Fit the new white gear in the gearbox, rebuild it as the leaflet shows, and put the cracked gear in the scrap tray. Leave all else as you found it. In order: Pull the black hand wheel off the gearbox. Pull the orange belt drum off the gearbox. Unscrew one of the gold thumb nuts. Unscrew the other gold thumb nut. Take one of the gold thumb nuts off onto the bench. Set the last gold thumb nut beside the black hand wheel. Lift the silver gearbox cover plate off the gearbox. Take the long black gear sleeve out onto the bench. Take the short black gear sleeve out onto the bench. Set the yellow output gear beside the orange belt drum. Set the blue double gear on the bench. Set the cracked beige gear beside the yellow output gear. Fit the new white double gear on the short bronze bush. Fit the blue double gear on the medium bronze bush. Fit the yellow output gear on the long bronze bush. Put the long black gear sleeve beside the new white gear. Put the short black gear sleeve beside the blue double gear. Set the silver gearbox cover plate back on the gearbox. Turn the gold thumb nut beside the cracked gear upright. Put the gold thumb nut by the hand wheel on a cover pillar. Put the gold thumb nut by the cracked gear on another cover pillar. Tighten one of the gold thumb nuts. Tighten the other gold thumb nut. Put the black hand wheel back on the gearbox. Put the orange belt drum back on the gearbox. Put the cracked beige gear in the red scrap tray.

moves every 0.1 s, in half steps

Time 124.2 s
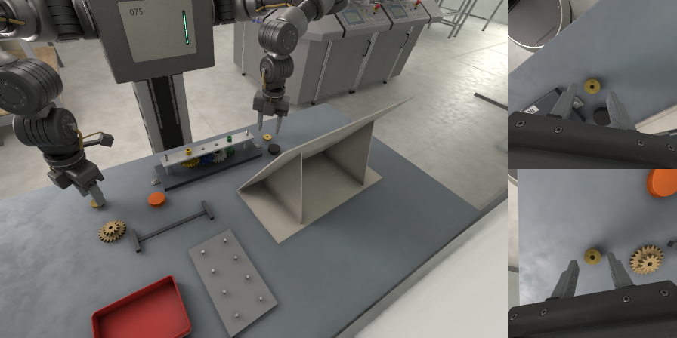C545 R406632346500600500588500452046e353534354 L519629423500600500597500474049e555534465

R501524502e505520494 L499542498
R501522502 L500538500
R500522500 L499526502
R500512500 L500512500499500498500
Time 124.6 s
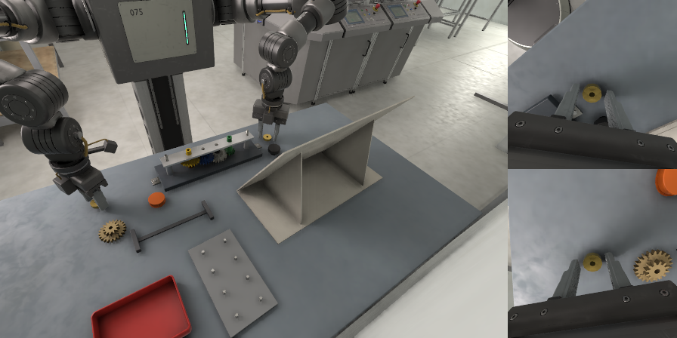C545 R407636346499600500588501452042e354537353 L519636423499600500597500474042e555539464

hold
hold
R500500500500500500476 L498498501500500500476
hold
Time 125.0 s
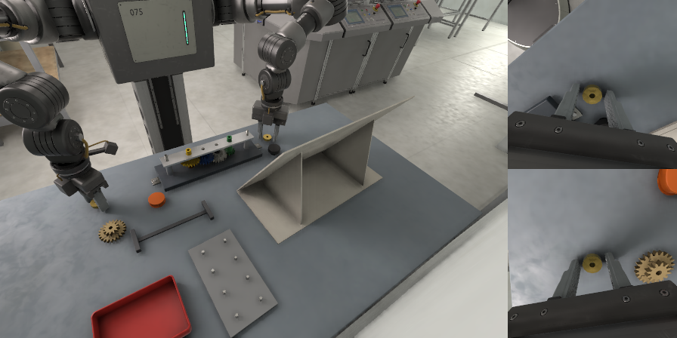C545 R407637346499600500588501452042e354538353 L519637423500600500597500474042e555539463

L500500500
hold
hold
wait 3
R503484503499498498500 L500486500
